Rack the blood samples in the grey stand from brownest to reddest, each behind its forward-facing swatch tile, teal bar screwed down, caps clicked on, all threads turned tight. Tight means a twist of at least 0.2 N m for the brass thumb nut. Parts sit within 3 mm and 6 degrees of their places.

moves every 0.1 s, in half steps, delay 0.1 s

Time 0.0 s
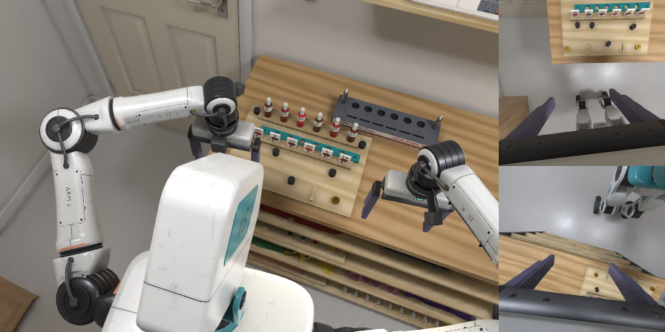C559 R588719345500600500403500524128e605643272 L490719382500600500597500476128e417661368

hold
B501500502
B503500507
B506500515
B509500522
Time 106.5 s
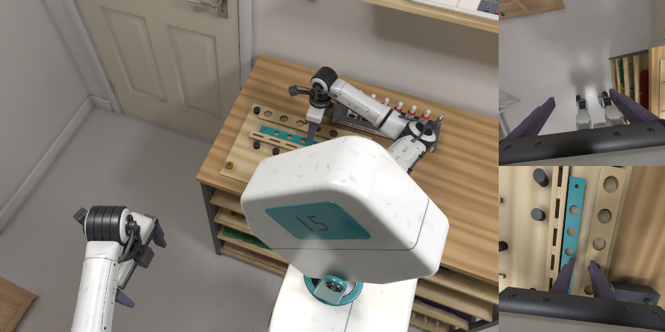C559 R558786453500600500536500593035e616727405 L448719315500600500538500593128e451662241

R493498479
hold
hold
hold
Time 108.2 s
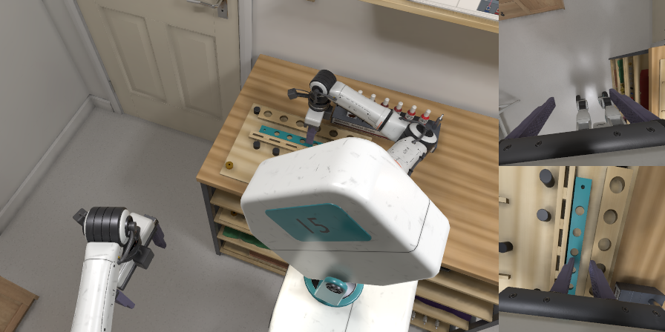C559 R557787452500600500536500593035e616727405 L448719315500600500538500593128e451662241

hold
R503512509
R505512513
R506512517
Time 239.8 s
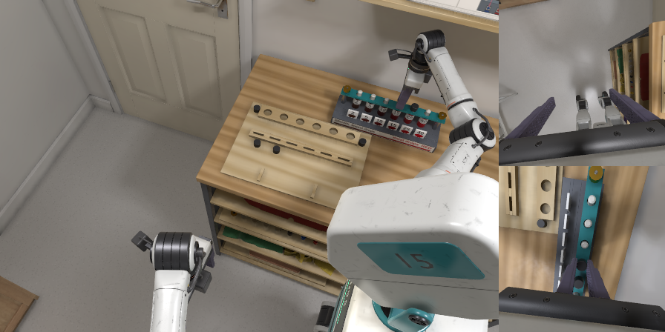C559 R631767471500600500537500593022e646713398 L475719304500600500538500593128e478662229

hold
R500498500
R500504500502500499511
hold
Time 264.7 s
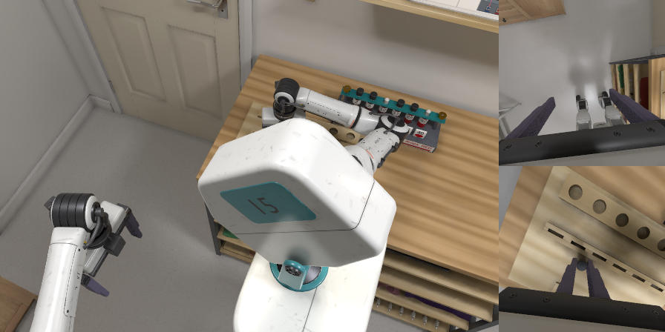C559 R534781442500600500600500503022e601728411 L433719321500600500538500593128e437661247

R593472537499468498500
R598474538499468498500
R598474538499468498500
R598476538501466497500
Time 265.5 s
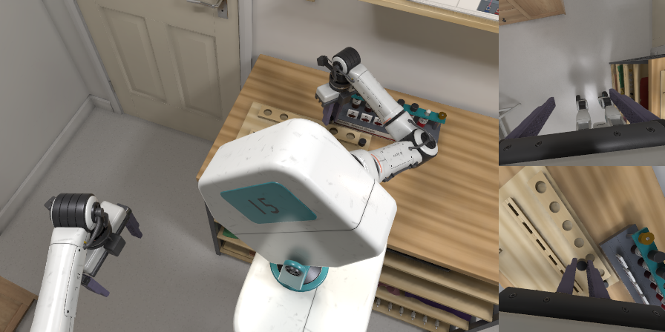C559 R576769458499600500586501551022e615723397 L433719321500600500538500593128e437662247

R596474539501466497500
R596474539501468497500
R596474539501468497500e501484508
R596476539501468497500e498486511
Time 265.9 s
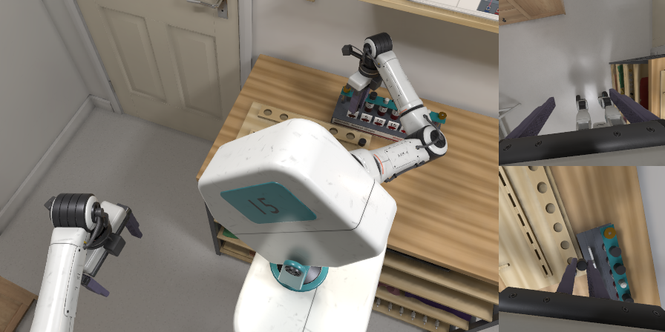C559 R597763466499600499571501571022e617718397 L433719321500600500538500593128e437661247

R596480539501468497500e495484517
R593486537501468497500e490486525
R576504531501478497500e484500522
R552520522501490497500e486508515
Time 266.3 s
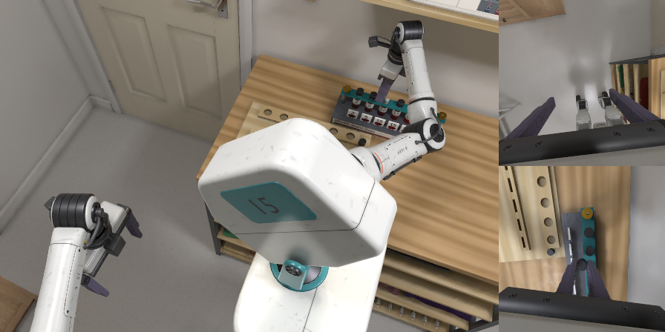C559 R617761473499600499554501584022e615716402 L434719321500600500538500593128e436661247

R527518512
hold
R501502502
hold
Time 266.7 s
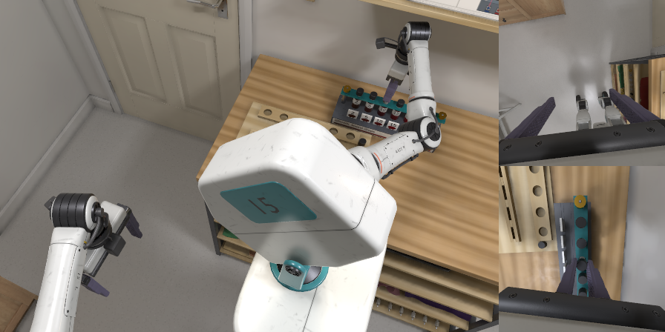C559 R620763475500600500553500585022e614716403 L433719321500600500538500593128e437661247

hold
R498502501
R498506501
R500510500
R500514500
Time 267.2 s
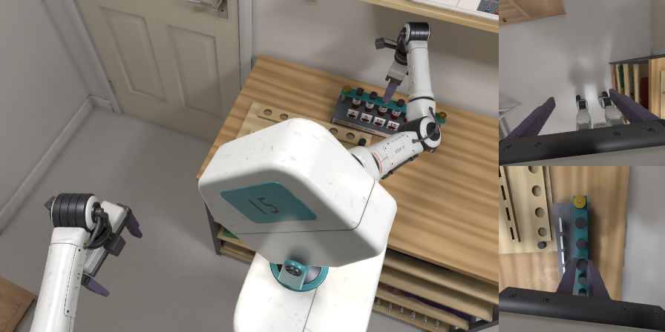C559 R620764475500600500553500585022e614716403 L433719321500600500538500593128e437661247

R500514500
R500514500
R500520500
R500520500
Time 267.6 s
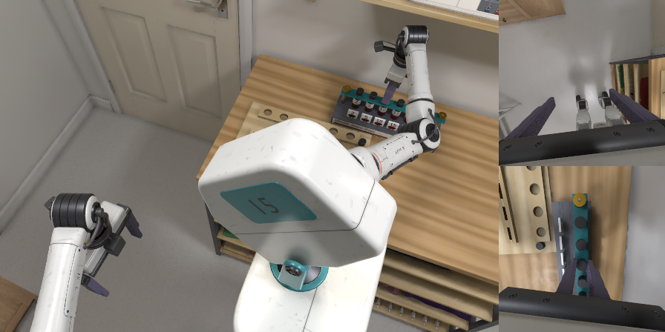C559 R620767475500600500553500585022e614718402 L433719321500600500538500593128e437661247

R500516500
R501512502
R501500502
R500488500
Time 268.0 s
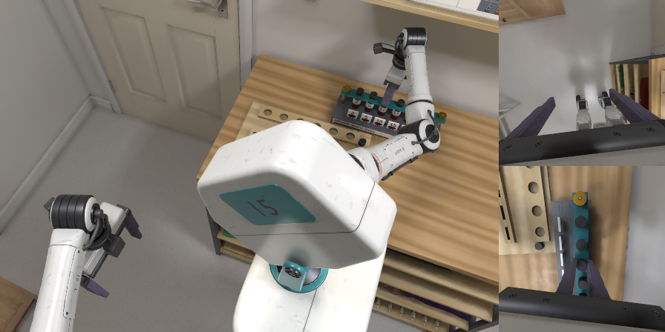C559 R620768475500600500553500585022e614718402 L433719321500600500538500593128e436661247

R498484501
hold
hold
R498498501
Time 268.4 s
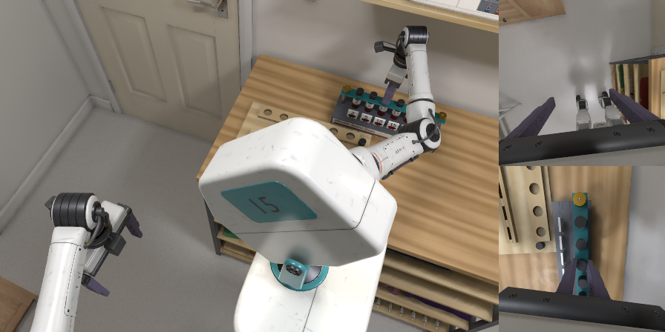C559 R620767475500600500553500585022e614717402 L434719321500600500538500593128e437661247

R498504501500500500510
hold
R500504500
hold
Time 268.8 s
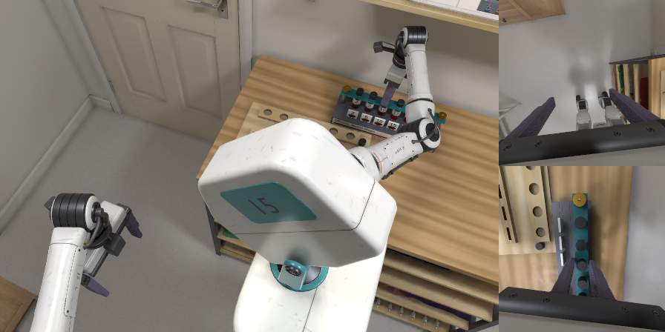C559 R620767475500600500553500585032e614717403 L433719321500600500538500593128e437661247

R501496497
R501466497
R496442489500498500505
R479462457500494500500e515514469
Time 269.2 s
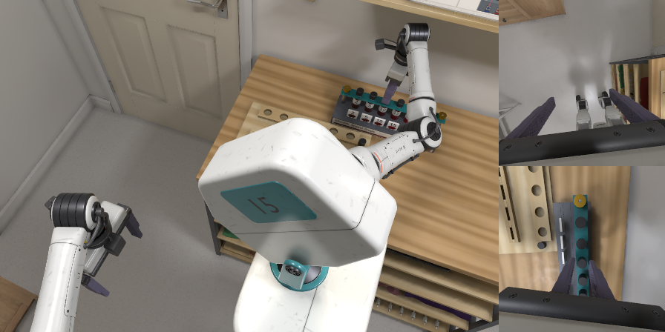C559 R620760474500600500552500585037e615715402 L434719321500600500538500593128e437661247

R465500425500490500500e521544440
R456540422500488500500e516556431
R452566430498486501500e508556432
R450578435499486503500e501554436
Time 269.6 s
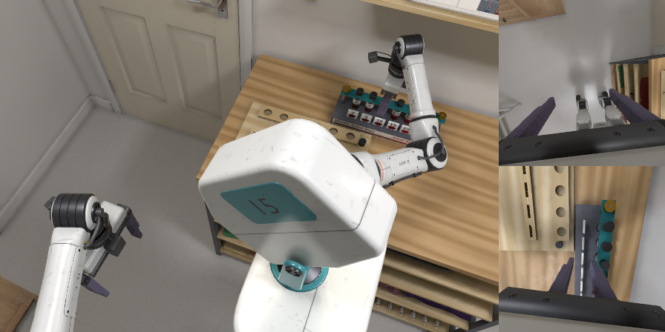C559 R611767459501600501545499590037e618726388 L434719321500600500538500593128e437661247

R452580441499486503500e496550440
R459572451499490503500
R470558464499494503500
R483532481
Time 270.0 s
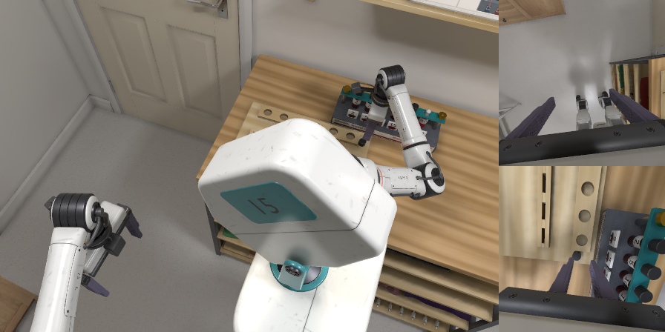C559 R602782448501600501538499593037e617735377 L433719321500600500538500593128e437661247

R493510492
hold
hold
hold
hold
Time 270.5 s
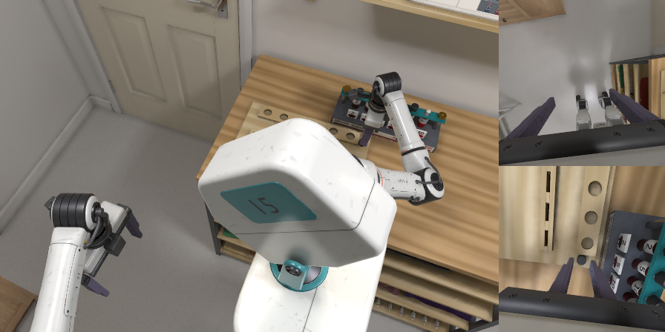C559 R601783447500600500537500593037e617735376 L433719321500600500538500593128e437661247

R501500502
hold
hold
R502500499
hold
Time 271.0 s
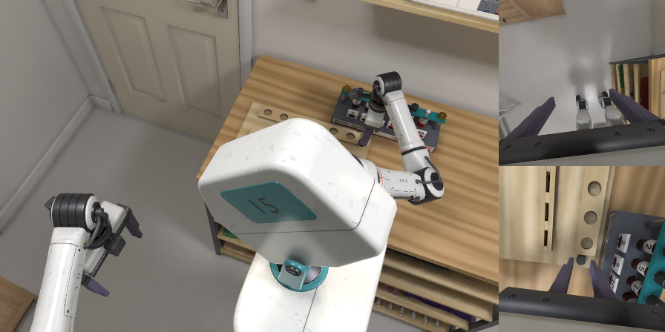C559 R602783447500600500537500593037e617735376 L433719321500600500538500593128e437661247

hold
R501516497
R502530495
R501530496
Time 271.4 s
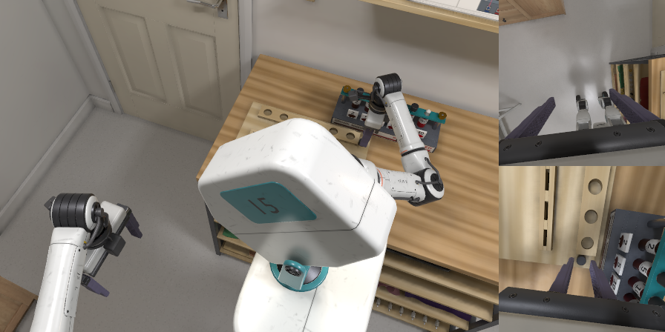C559 R602787446500600500537500593037e617736375 L433719321500600500538500593128e437661247

R499524498
R500514500
R500504500
R500500500500498500500
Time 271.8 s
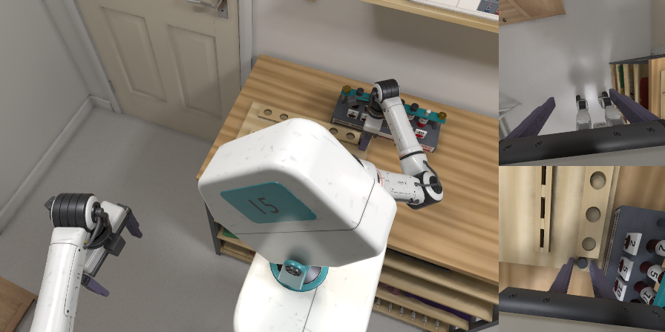C559 R602790446500600500537500593037e616737374 L433719321500600500538500593128e437661247

R500500500500498500462
hold
hold
hold
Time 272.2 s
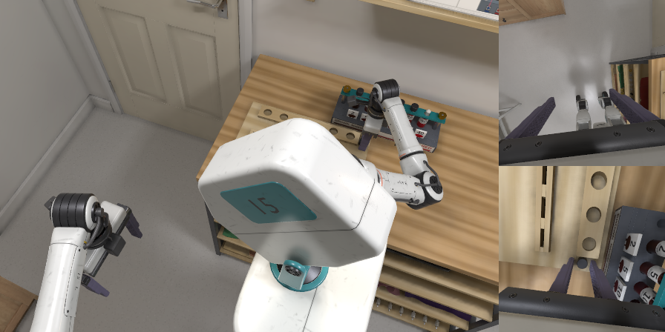C559 R602790446500600500537500593025e616737374 L433719321500600500538500593128e437661247

hold
hold
R502496499
R510476503
R522452507e505486515
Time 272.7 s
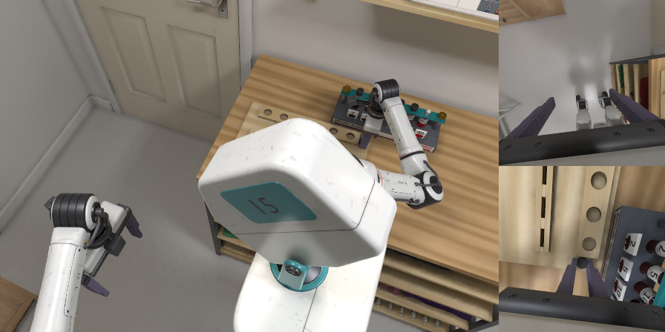C559 R602789446500600500537500593022e617736374 L433719321500600500538500593128e437661247

R545442514
R564442520
R574442523
R574442523
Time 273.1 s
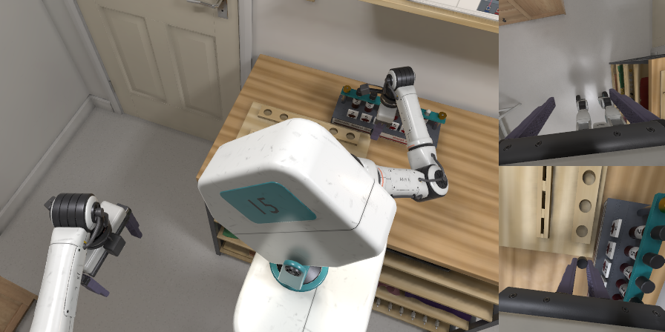C559 R613776450499600500537500593022e620729378 L434719321500600500538500593128e437661247

R574444523
R576446524
R581454525e507456532
R586464527e497468539
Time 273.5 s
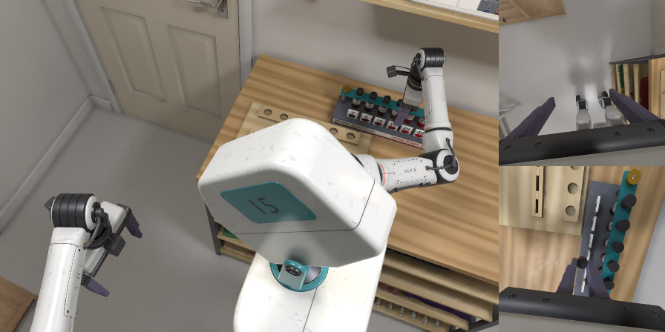C559 R630764455499600500536500593022e623718385 L433719321500600500538500593128e437661247

R591478530e489474548
R590492528e482478553
R570510520e483486542
R547524513e488492527
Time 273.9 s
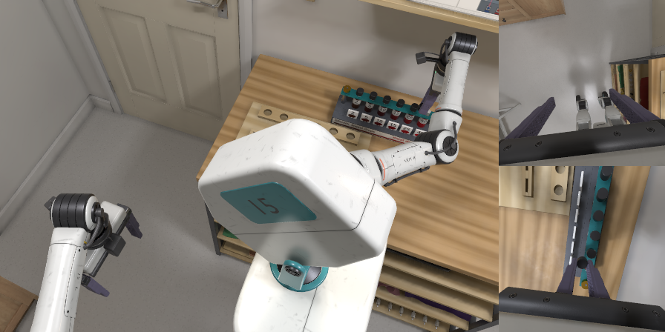C559 R649760461498600500536501593022e619712396 L434719321500600500538500593128e437661247

R526518508e494498513
R510506503
hold
hold
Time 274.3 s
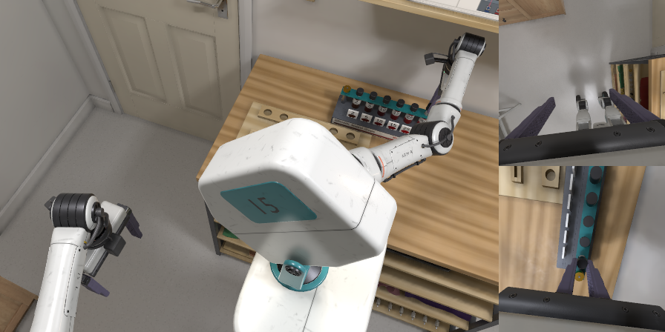C559 R654763462500600500536500593022e619712397 L433719321500600500538500593128e437661247

hold
R500504500
R500508500
R500510500
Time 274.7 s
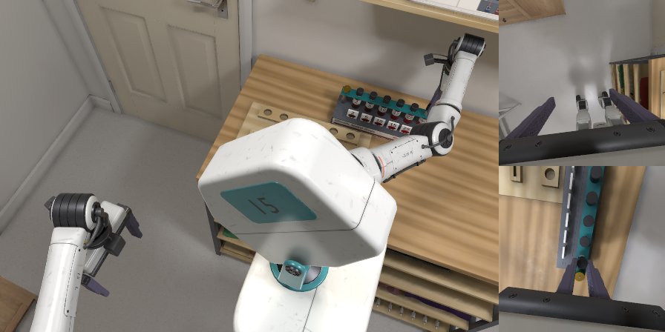C559 R654764462500600500537500593022e619712397 L433719321500600500538500593128e437661247

R500512500
R499514498
R499516498
R500518500
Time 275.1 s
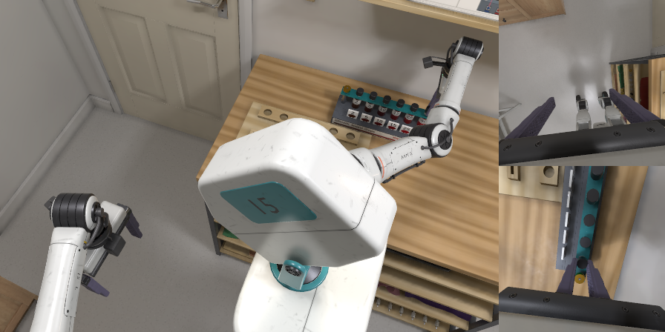C559 R654767462500600500537500593022e619714397 L433719321500600500538500593128e437661247

R500520500
R500516500
R500512500
R500500500
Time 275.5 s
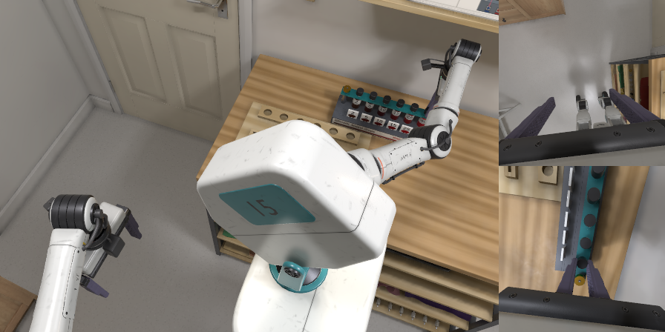C559 R653768462500600501536499593022e618715397 L433719321500600500538500593128e437661247

R500488500
R500486500
R500490500
hold
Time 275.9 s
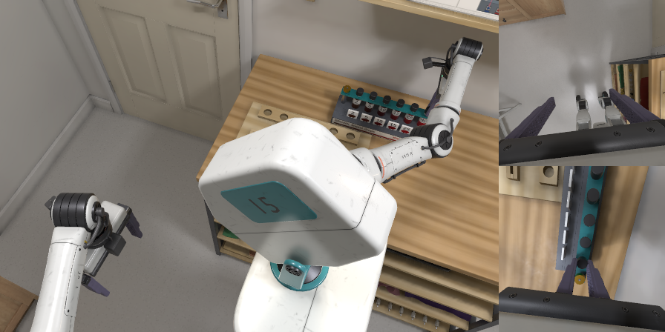C559 R654767462500600500537500593022e619714397 L434719321500600500538500593128e437661247

hold
R500500500
R500504500500500500510
R500506500
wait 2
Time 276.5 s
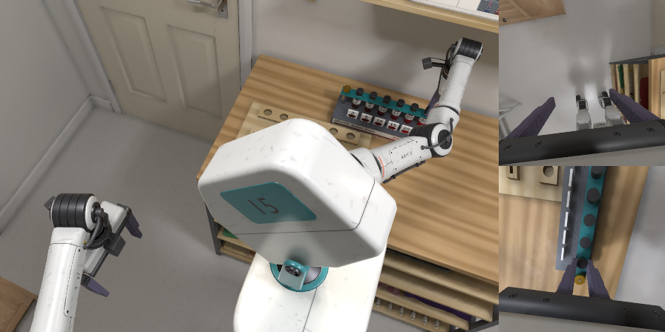C559 R654767462500600500536500593022e619714397 L433719321500600500538500593128e437661247

hold
hold
R500494500
R499468498e501492502
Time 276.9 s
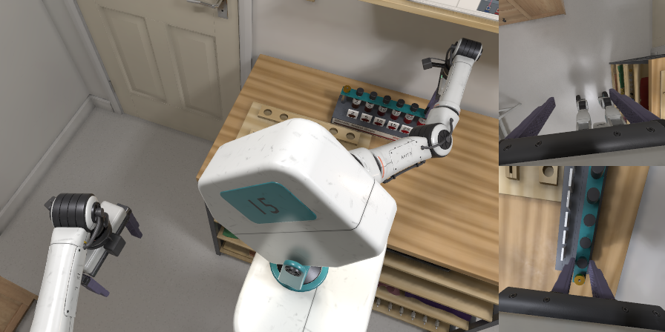C559 R654767462500600500537500593032e619713397 L433719321500600500538500593128e437661247

R496444489500500500517e503494497
R482460455e512526462
R470492419e517560422
R463514401e521558395
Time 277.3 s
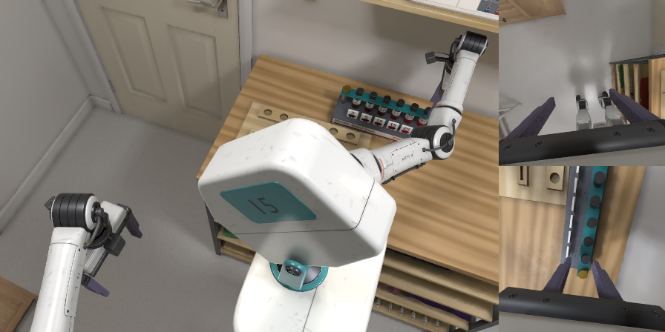C559 R651759455500600500537499593049e621719388 L433719321500600500538500593128e437662247

R460522397e520538387
R458524398e514526387
R459524400e503524393
R465520413e496518410
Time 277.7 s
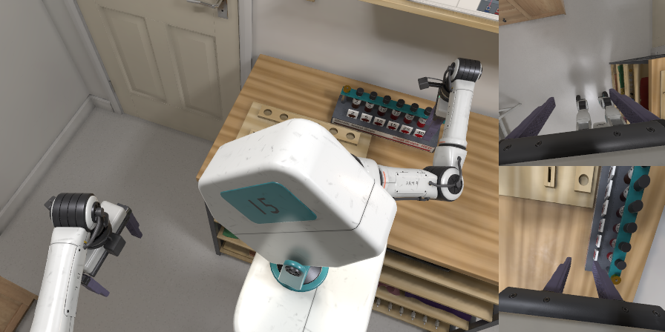C559 R642763433501600501537499593049e623727363 L433719321500600500538500593128e437661247

R472516431e493512431
R482510460
hold
hold
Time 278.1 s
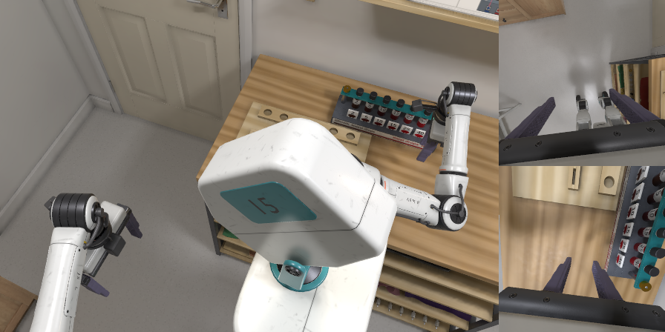C559 R637766421501600501537499593049e622728354 L433719321500600500538500593128e436661247

hold
hold
hold
hold
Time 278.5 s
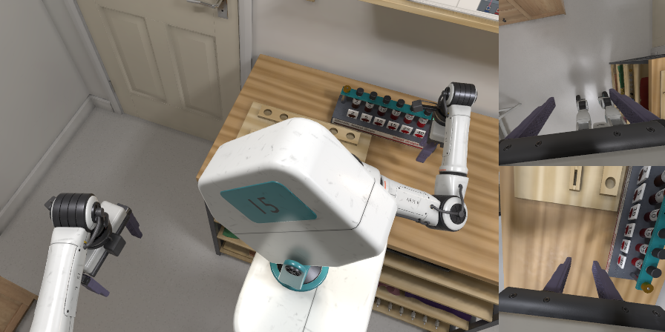C559 R637766421500600500537500593049e622728354 L434719321500600500538500593128e436661247

hold
hold
hold
hold
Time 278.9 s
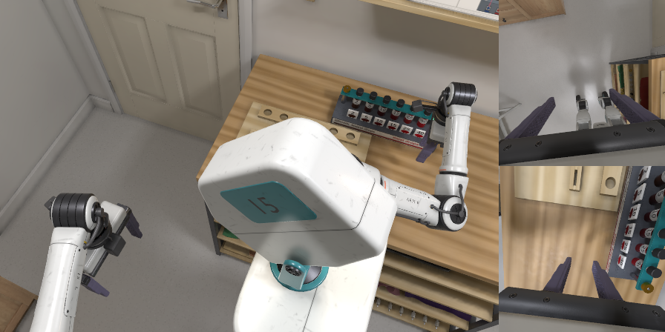C559 R637766421500600500537500593049e622728354 L433719321500600500538500593128e436661247

hold
hold
hold
hold
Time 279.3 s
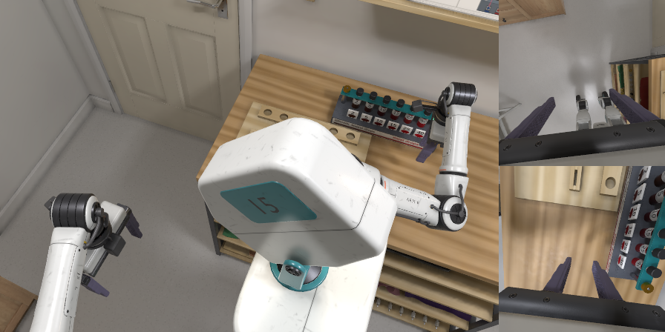C559 R637766421500600500537500593049e622728354 L433719321500600500538500593128e436661247

done
